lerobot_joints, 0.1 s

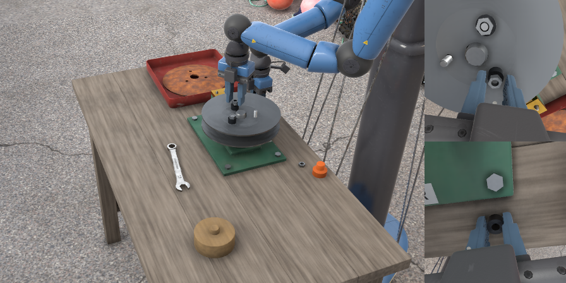R joints -3 -27 104 0 -76 0, 247 -206 16, 1 0 -100, 5 -100 0, 23. L joints -44 12 90 0 -102 84, 387 -81 148, 0 0 -100, 64 -77 0, 27. Torso joints 805. Base. Camera 980 1178 994, -31 -75 -58, -93 38 1
{"right_j1.pos": -3.1, "right_j2.pos": -27.4, "right_j3.pos": 103.7, "right_j4.pos": 0.1, "right_j5.pos": -75.9, "right_j6.pos": 0.0, "right_grip.pos": 24, "left_j1.pos": -44.0, "left_j2.pos": 11.5, "left_j3.pos": 90.4, "left_j4.pos": 0.0, "left_j5.pos": -102.2, "left_j6.pos": 83.8, "left_grip.pos": 29, "t1.pos": 805.4, "forward.pos": 0.0, "left.pos": 0.0, "turn_left.pos": 0.0}

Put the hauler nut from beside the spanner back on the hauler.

{"right_j1.pos": -3.1, "right_j2.pos": -27.4, "right_j3.pos": 103.7, "right_j4.pos": 0.1, "right_j5.pos": -75.9, "right_j6.pos": 0.0, "right_grip.pos": 0, "left_j1.pos": -43.9, "left_j2.pos": 11.5, "left_j3.pos": 90.5, "left_j4.pos": 0.1, "left_j5.pos": -102.2, "left_j6.pos": 112.2, "left_grip.pos": 29, "t1.pos": 805.4, "forward.pos": 0.0, "left.pos": -0.1, "turn_left.pos": 0.0}
